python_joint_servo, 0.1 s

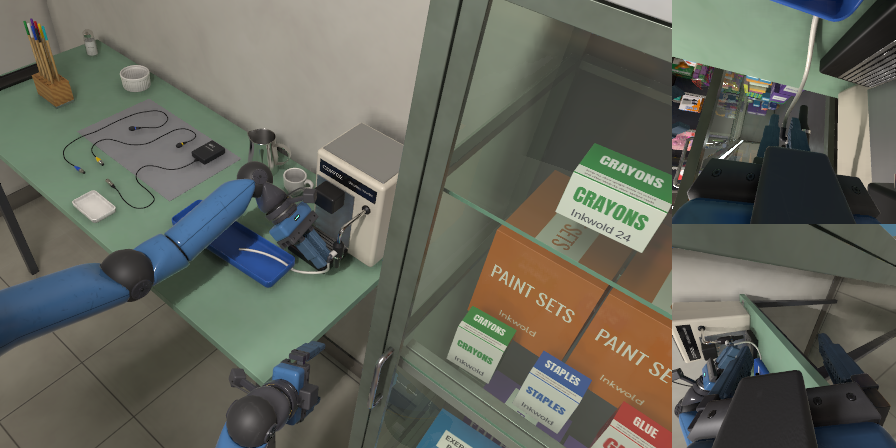R joints -9 8 136 1 -87 74, 562 -136 78, 82 14 -55, -48 -36 -80, 94. L joints -2 64 41 49 -90 108, 772 30 102, 15 -75 -64, 98 18 3, 16. Torso joints 460. Camera 107 -497 1047, 57 43 -70, 65 -76 7
right.servo_j([-0.158, 0.131, 2.370, 0.014, -1.518, 1.286])
right.gripper.move(0.094)
left.servo_j([-0.027, 1.120, 0.711, 0.848, -1.569, 1.880])
left.gripper.move(0.016)
torso.move(0.460)

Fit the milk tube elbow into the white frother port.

right.servo_j([-0.158, 0.132, 2.368, 0.014, -1.517, 1.286])
left.servo_j([-0.027, 1.124, 0.699, 0.848, -1.564, 1.876])
